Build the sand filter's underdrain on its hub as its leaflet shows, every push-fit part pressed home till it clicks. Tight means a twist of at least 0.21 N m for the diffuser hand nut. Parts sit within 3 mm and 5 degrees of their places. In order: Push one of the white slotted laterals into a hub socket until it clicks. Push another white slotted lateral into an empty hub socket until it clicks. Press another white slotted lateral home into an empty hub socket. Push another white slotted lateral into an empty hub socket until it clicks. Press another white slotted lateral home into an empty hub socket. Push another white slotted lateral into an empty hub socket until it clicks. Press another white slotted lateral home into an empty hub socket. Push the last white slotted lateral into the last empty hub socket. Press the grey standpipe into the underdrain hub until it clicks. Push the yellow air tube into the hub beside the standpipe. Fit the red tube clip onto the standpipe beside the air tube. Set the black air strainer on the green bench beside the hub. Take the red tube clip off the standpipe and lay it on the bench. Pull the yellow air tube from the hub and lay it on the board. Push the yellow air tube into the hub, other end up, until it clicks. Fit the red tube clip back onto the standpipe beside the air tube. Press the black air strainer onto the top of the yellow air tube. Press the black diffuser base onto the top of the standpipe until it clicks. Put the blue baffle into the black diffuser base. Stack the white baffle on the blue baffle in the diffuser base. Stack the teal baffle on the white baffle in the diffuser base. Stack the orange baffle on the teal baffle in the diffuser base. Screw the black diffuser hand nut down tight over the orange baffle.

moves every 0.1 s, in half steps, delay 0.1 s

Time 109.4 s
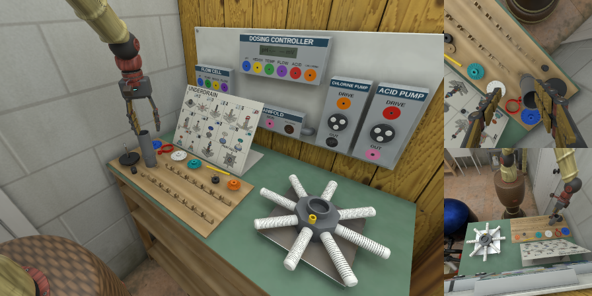C534 R423586431501600499400501493062e417455346

R477492515
R494494504502504501500
hold
R502498496501500503500
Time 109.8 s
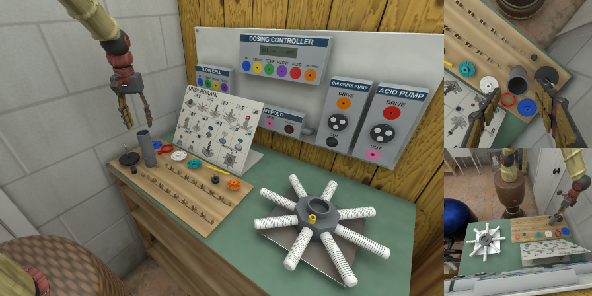C534 R419586434501600500400501500062e416455347

hold
hold
R499496497
hold
hold
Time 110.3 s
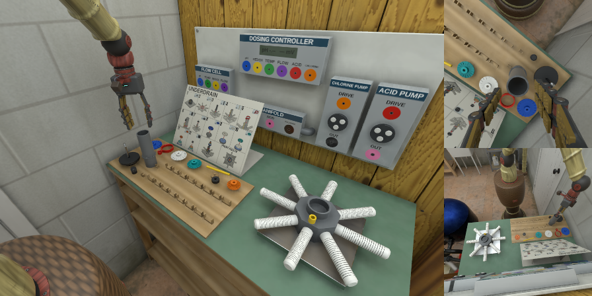C534 R418586434500600500400500500062e416455347

R503496495
hold
hold
hold
R501516498
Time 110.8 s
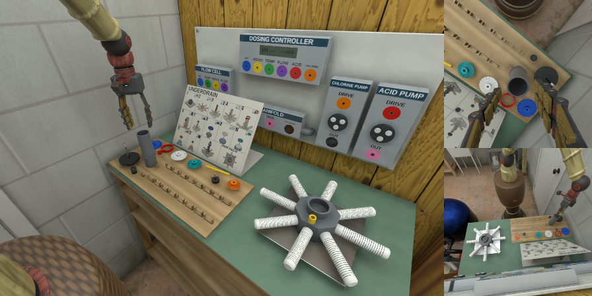C534 R419586434500600500400500500062e416455347

R499538497
R500564496
R501574498
R502582496
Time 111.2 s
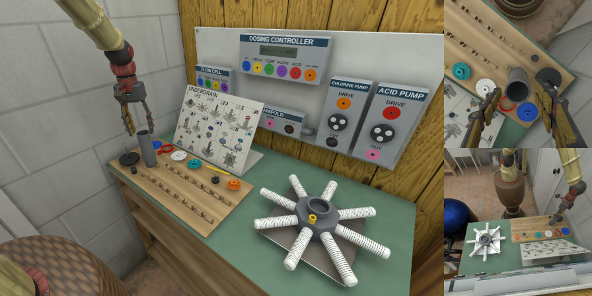C534 R419597434500600500400500500062e416461352

R502582496
R502572496
R501556498
R501538498503500499500
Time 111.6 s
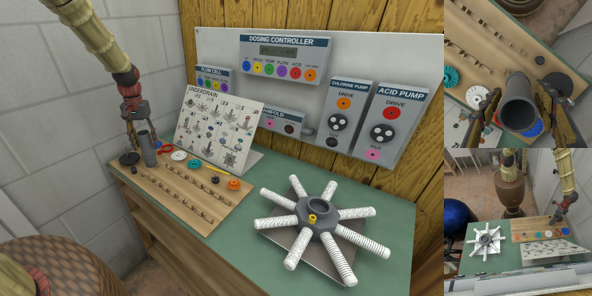C534 R419613434500600499400500500062e416469358

R500526496
R500512496
hold
R501496498
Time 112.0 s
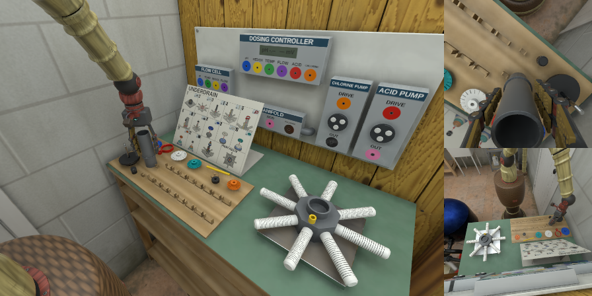C534 R419616434500600500400500500062e416471360

hold
hold
hold
R502496496500500500478
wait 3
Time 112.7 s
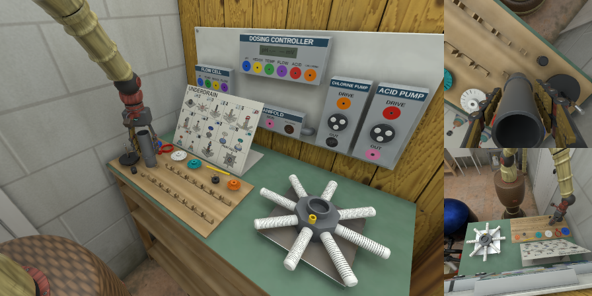C534 R419617434500600500400500500058e416471360

hold
hold
R499496497
hold
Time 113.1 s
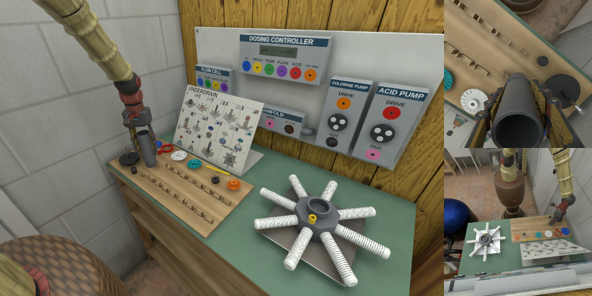C534 R419617434500600500400500500049e416471360

hold
hold
R501494498
R501484498
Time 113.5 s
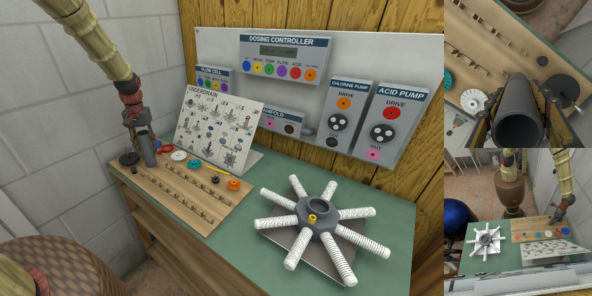C534 R419617434501600500400501500048e416471360

R504470497
R514444489500504500500
R530424479500510500500
R561418463500518500500
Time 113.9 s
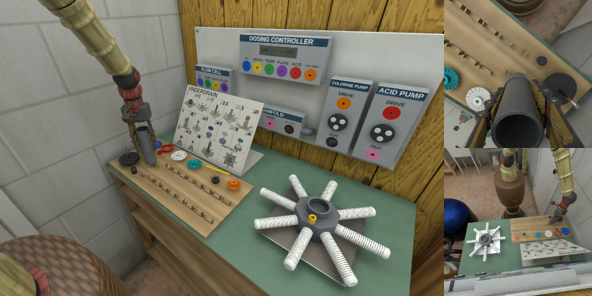C534 R421608432501600500400500503048e417465355

R587430445500522500500
R607448437500526500500
R613464433498526499500
R616476432498526499500
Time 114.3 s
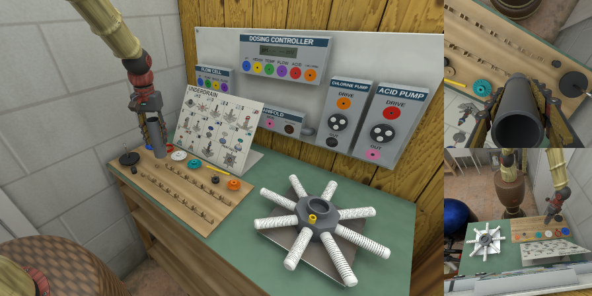C534 R441597421500600501402500519048e426456344

R617484431498524499500
R617484431498524499500
R616486428498526499500
R617484431499526497500
